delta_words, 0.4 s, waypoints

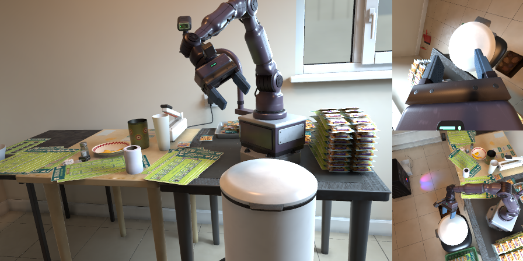R 85 124 768, 55 71 -44, -83 40 -39, 65. Camera 460, -2 26 96, 100 7 0

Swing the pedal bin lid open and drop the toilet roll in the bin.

R left 24 down 71 near 62 tipaway 12 cw 12 tipright 12 close 8
